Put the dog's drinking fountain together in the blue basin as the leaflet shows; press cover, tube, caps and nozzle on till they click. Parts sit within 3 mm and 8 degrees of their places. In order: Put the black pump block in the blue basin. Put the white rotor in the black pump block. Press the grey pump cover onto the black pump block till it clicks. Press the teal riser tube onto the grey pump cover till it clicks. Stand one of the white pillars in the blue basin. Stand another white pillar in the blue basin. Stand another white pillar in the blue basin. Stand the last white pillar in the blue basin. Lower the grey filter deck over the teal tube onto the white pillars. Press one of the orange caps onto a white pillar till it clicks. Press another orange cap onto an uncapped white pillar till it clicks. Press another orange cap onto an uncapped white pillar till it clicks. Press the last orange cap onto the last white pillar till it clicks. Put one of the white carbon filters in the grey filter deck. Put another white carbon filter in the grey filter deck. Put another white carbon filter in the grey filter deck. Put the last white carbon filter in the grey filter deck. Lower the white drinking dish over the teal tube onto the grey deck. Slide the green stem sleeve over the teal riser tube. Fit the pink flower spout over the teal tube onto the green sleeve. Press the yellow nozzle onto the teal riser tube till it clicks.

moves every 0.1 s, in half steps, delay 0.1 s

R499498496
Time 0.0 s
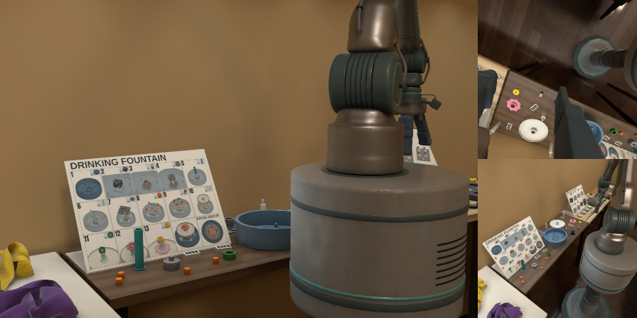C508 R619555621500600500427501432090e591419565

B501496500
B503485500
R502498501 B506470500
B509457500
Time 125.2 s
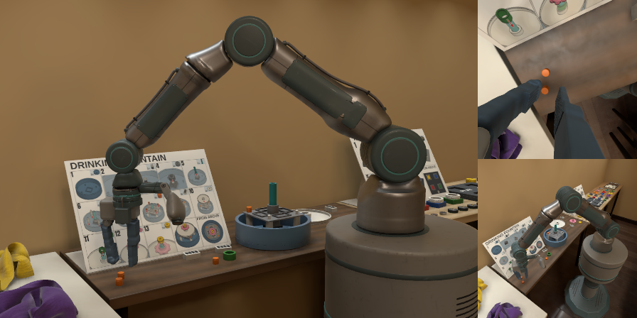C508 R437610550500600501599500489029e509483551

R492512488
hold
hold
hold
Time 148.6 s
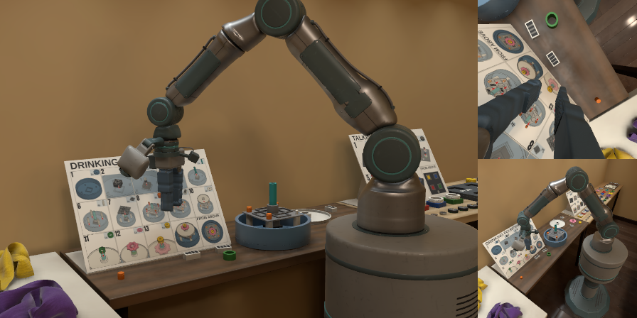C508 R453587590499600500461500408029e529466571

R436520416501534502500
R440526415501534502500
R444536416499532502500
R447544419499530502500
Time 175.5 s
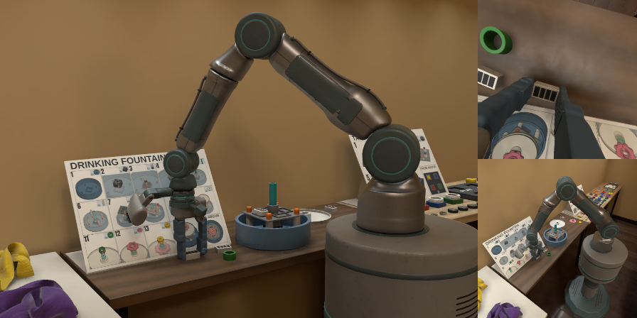C508 R465619592500600500413500450041e518477575

R526440505
R549430512500498500500
R571432516
R585442523500498500500
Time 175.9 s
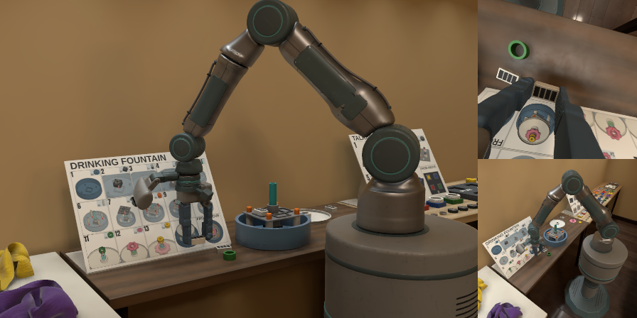C508 R470608593499600501414500450041e527468574

R592452527499498498500
R594460535499498498500
R595466538499498498500
R597472544501496498500
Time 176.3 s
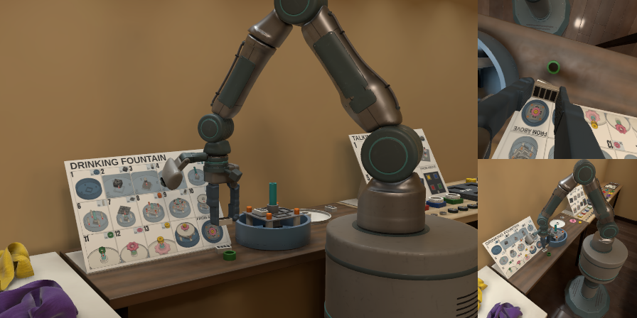C508 R489597599498600500414499448041e543457574

R596476549
R593480554501498498500
R590484558501498498500
R585492560
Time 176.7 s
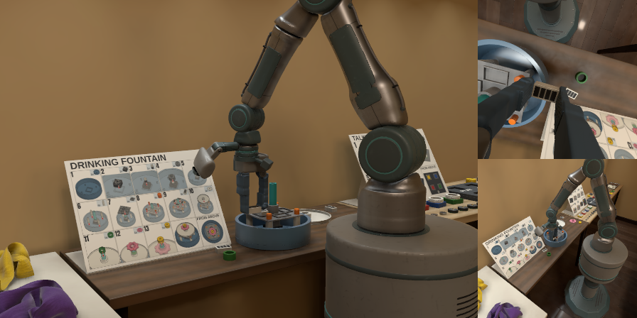C508 R509592609499600501415499447041e557452576

R578502558501498498500
R561516548501496498500
R543526536
R524526518
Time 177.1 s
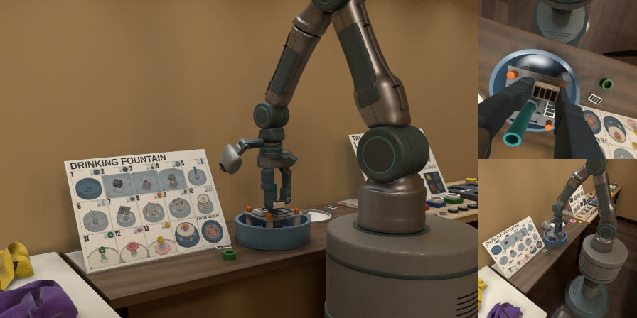C508 R525592621499600500416499445041e563451581

R508516508
R502506499
hold
hold
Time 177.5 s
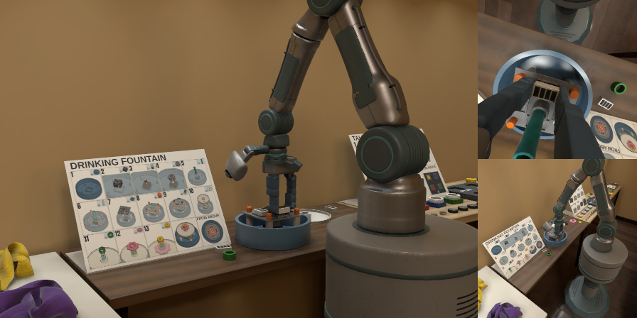C508 R528597624500600501417500445041e562452585

hold
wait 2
R500500500
hold
hold
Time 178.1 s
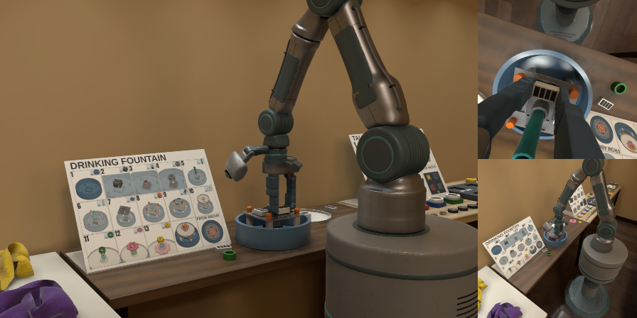C508 R528597624500600501417500445041e562452585

R501498498
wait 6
R502500499
R502502499
R502504499
